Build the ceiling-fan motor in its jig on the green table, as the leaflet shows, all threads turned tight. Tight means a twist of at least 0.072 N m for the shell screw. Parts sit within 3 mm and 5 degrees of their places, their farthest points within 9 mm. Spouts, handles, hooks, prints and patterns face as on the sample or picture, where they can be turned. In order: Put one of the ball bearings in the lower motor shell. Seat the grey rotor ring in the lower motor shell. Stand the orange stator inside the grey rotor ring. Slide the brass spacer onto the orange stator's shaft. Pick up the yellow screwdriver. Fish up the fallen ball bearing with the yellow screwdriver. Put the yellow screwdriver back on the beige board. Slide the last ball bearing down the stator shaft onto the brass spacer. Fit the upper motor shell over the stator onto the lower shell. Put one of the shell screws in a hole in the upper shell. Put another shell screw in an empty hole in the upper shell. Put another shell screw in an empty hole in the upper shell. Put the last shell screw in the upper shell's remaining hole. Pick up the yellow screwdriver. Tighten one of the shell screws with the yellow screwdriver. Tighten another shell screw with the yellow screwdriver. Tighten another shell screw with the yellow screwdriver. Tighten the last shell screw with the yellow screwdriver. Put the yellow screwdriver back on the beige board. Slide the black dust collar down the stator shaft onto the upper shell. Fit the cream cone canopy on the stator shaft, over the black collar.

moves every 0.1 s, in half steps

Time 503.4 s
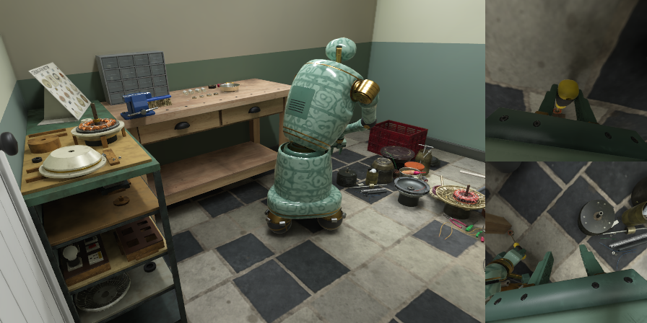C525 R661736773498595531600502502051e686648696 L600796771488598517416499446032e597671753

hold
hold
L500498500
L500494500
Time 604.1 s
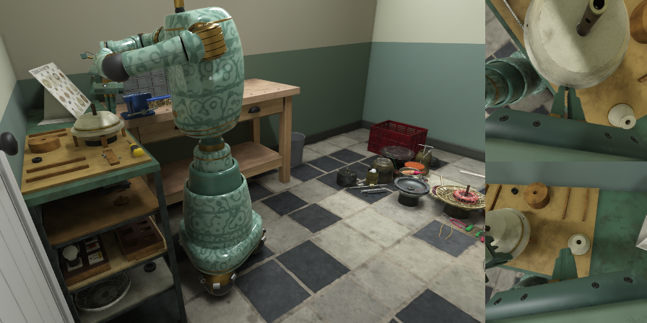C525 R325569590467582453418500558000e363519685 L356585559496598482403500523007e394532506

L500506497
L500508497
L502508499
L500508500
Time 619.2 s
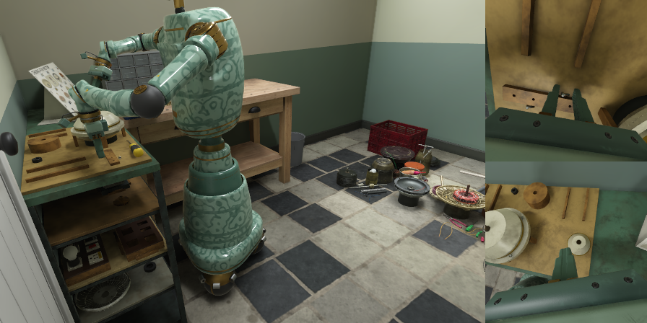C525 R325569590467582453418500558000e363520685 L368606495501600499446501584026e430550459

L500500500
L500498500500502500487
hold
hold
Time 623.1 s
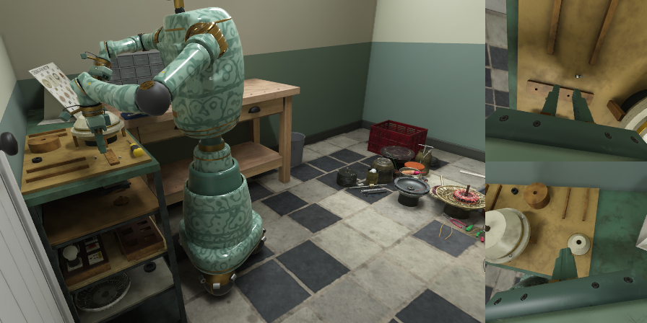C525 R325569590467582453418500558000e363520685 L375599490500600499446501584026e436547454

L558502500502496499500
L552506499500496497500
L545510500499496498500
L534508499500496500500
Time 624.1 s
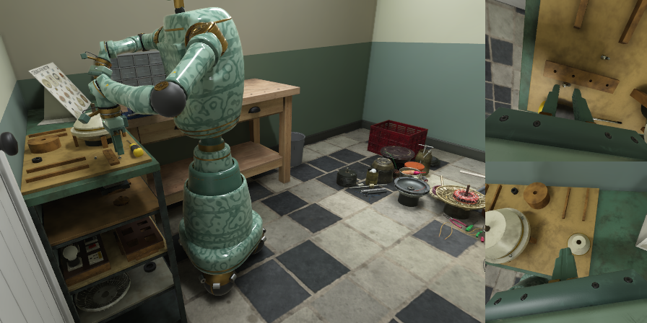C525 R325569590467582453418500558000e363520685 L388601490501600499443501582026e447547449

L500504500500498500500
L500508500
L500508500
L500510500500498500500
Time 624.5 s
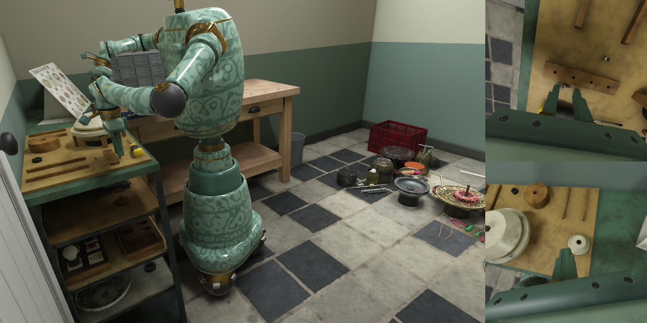C525 R325569590467582453418500558000e363520685 L388603489501600500442501582026e447548449

L501510502
L501510502
L500510500
L500508500
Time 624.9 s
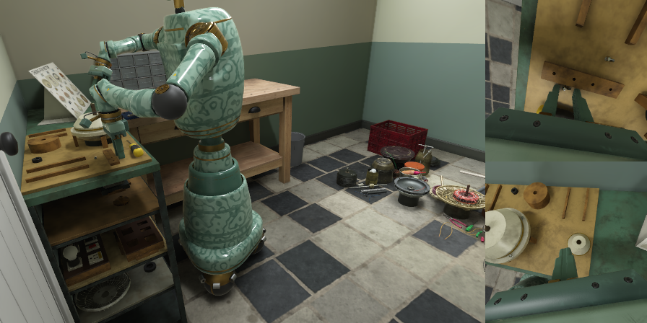C525 R325569590467582453418500558000e363520685 L388605490501600500441501581026e447549450

L500504500
hold
hold
L503500500500500500487
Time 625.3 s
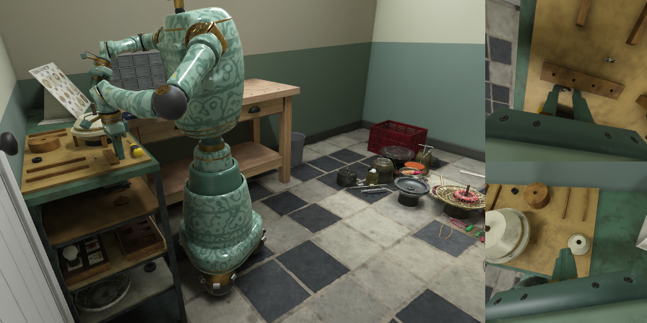C525 R325569590467582453418500558000e363520685 L388606490501600500442501581026e447550450

hold
L500500500
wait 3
L500496500
L500492500
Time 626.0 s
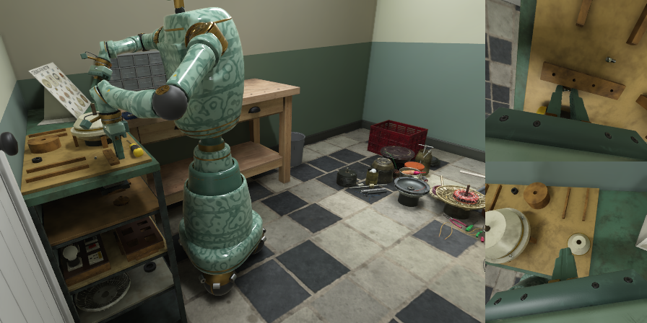C525 R325569590467582453418500558000e363520685 L388606490501600500442501581016e447549450

L496482498500496500500
L489474496500490500500
L478472493500478500500
L468474488500462500500
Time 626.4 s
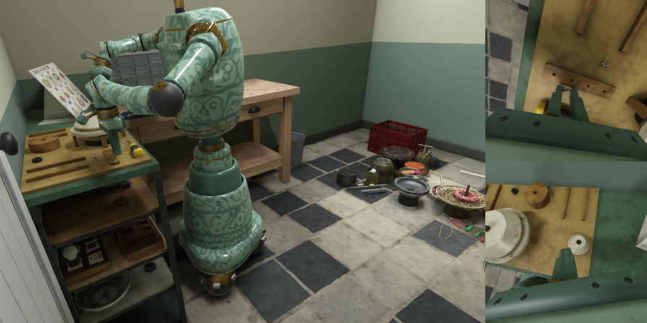C525 R325569590467582453418500558000e363520685 L386602489501600500437501578016e445547449

L458480486500448500500
L454488484500440500500
L453492486500436500500
L451494484500436500500
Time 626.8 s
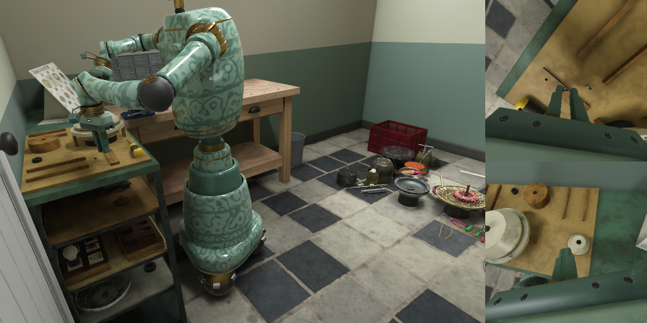C525 R325569590467582453418500558000e363520685 L375598485501600500409501541016e438543451

L451498484500436500500
L453500483498436501500e468498518
L453502483498436501500
L451504484500436500500
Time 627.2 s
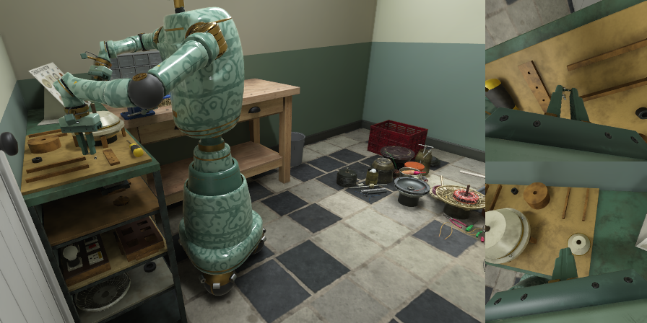C525 R325569590467582453418500558000e363520685 L366598482501600499400501499016e431542454

L451508484500438500500
L454514484498442501500
L465520488498456501500
L475522490498472501500
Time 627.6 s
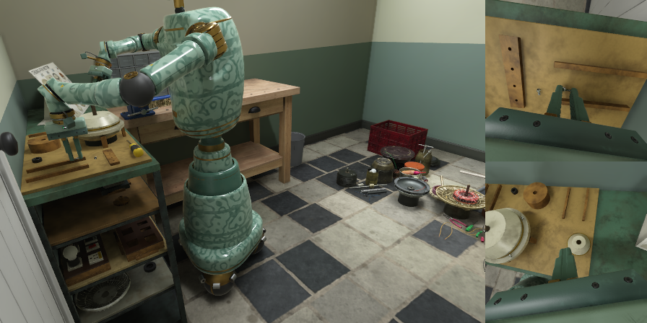C525 R325569590467582453418500558000e363520685 L355602478502600499412501453016e424541459

L485522495498486501500
L494520500
L500512500
L502506499
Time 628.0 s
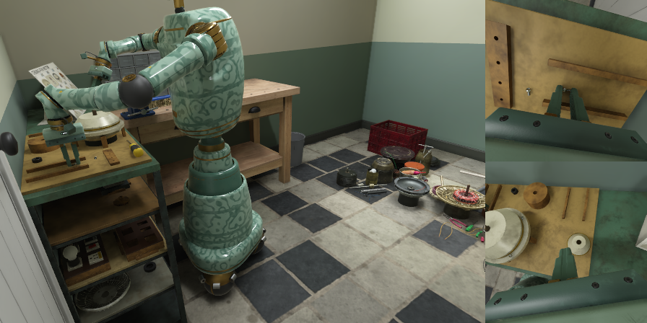C525 R325569590467582453418500558000e363520685 L353606478501600499415501448016e422543461

hold
L500500500
hold
L500500500500498500500
hold
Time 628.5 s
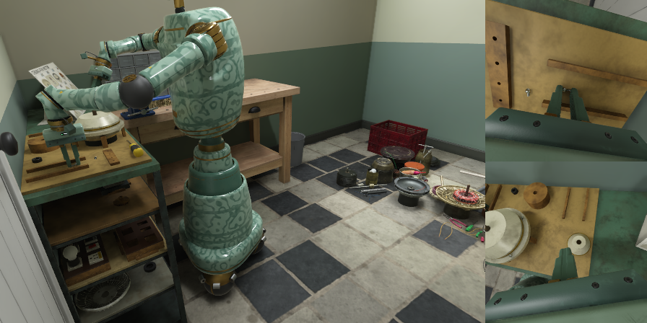C525 R325569590467582453418500558000e363520685 L353606477501600499415501447016e422544461

hold
L500500500500500500510
hold
hold
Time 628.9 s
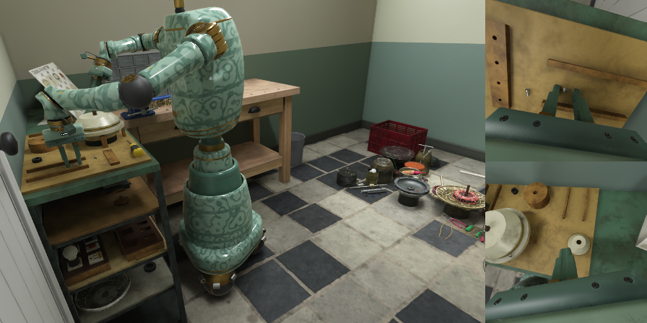C525 R325569590467582453418500558000e363520685 L353606477502600499415501447026e422544461

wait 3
L501496502
L501490502500502500500
L503484500500504500500
L505480503500510500500
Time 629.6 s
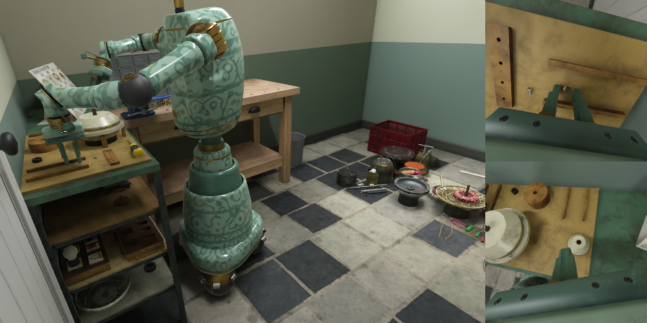C525 R325569590467582453418500558000e363520685 L353605477501600499414501448026e422543461

L507478508500520500500
L511482512500536500500
L513486515500548500500
L516492515500552500500
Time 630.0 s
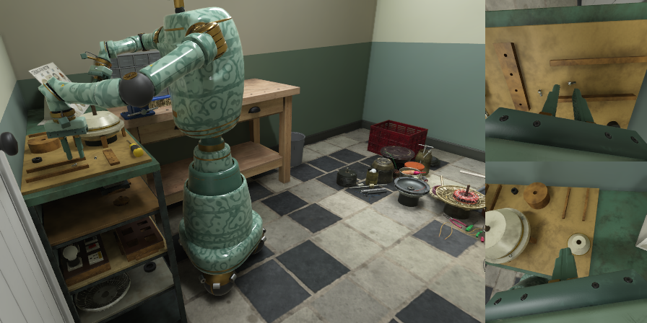C525 R325569590467582453418500558000e363520685 L355600480501600499403501476026e423542459

L516496515502554499500
L516498515502556499500
L513498515500556500500
L514498517500556500500
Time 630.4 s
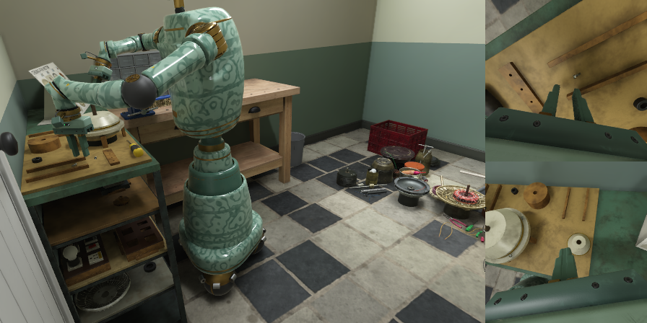C525 R325569590467582453418500558000e363520685 L358600483501600499402502518026e425543459

L516500515500556500500
L516502515500556500500
L516502515501556502500
L515502514501556502500
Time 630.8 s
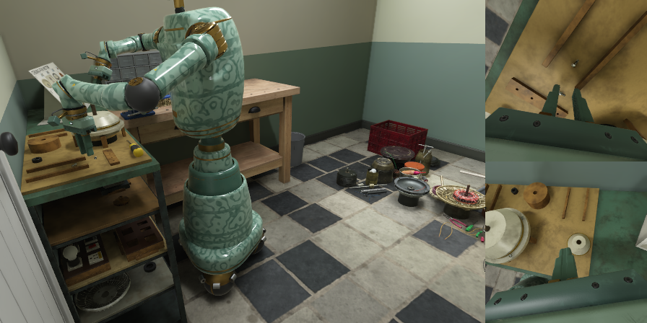C525 R325569590467582453418500558000e363520685 L362600487501600499418501557026e427545458

L515504514500554500500
L513506515500550500500
L512508514500544500500
L509510511500530500500
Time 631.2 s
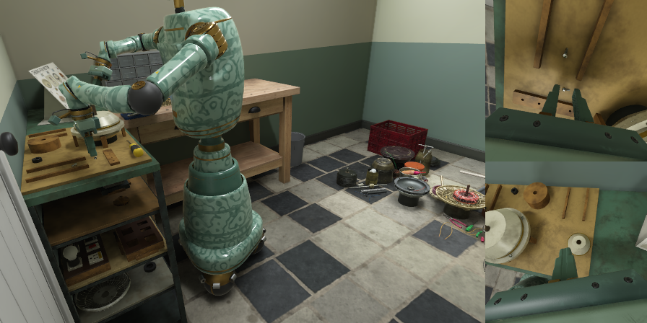C525 R325569590467582453418500558000e363520685 L364602490501600499443501582026e429547458

L505508506500516500500
L503504503500508500500
hold
hold
L500504500
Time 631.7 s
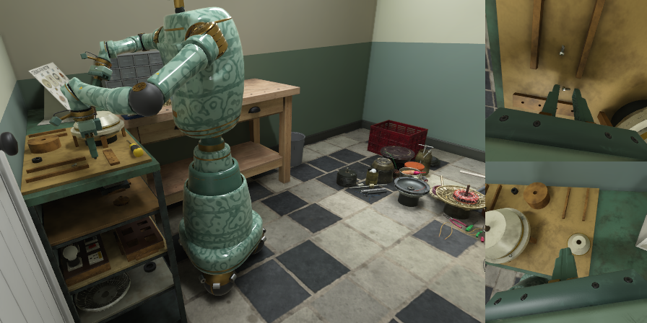C525 R325569590467582453418500558000e363520685 L365603490501600499448501585026e429549459

L500510500
L501514502500498500500
L500512500
L500508500
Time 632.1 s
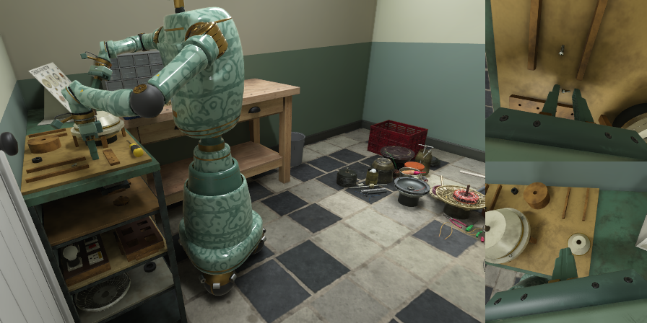C525 R325569590467582453418500558000e363520685 L365606490501600499447501585026e429550459

hold
hold
hold
L500498500500500500488
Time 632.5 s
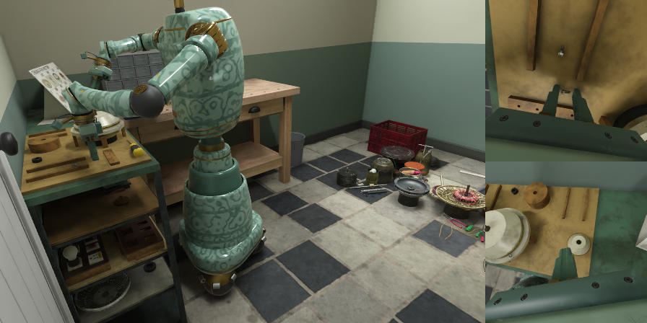C525 R325569590467582453418500558000e363520685 L365606490501600499447501585026e429550459

hold
L500498500500500500496
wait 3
L503498500500498500500
L502496499500496500500
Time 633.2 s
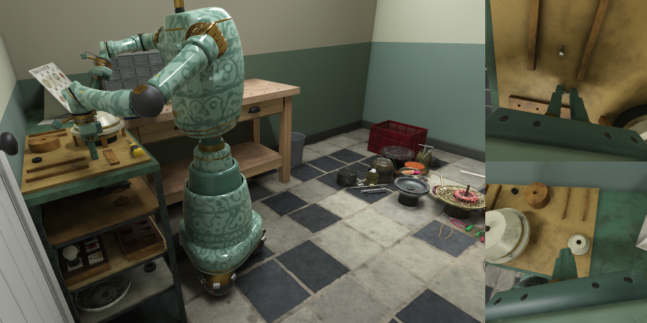C525 R325569590467582453418500558000e363520685 L365606490501600499446501584015e429550459

L500494497500486500500
L499494496500474500500
L499494493500458500500
L496496490500446500500
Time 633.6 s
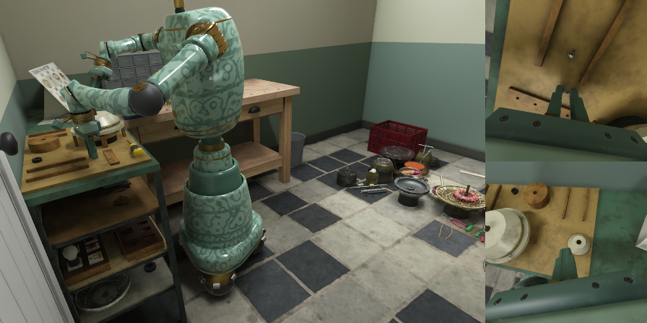C525 R325569590467582453418500558000e363520685 L364605489501600499427501568015e429549459

L496498490500442500500
L498500489500440500500
L498500489500438500500
L498498489500438500500
